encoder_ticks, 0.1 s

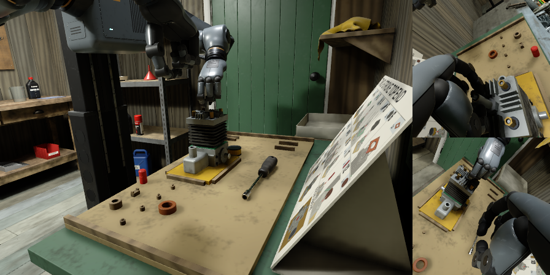R joints 32 59 -19 94 101 -90 -65, 544 -285 285, 0 0 -100, -5 100 0, 0, tips 17 35 107, 25 57 109, 6 44 75, -13 40 67. L joints 44 46 -67 119 52 -53 11, 455 -28 195, -1 1 -100, -36 93 2, 3, tips 16 -33 107, 25 -60 108, 6 -44 67, -13 -41 59. Torso joints 800. Base. Camera 848 -650 301, -53 81 -26, 84 54 -5
2408,2720,1837,3119,3192,1020,1309,0,17,35,107,25,57,109,6,44,75,-13,40,67,2547,2573,1288,3407,2634,1444,2168,3,16,-33,107,25,-60,108,6,-44,67,-13,-41,59,800,0,0,2048

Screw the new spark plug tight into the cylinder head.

2408,2721,1838,3118,3193,1020,1307,0,17,36,107,25,58,109,6,44,75,-13,39,66,2434,2503,1304,3440,2298,1296,2548,3,17,-32,107,25,-60,108,6,-43,72,-13,-40,63,800,0,0,2048
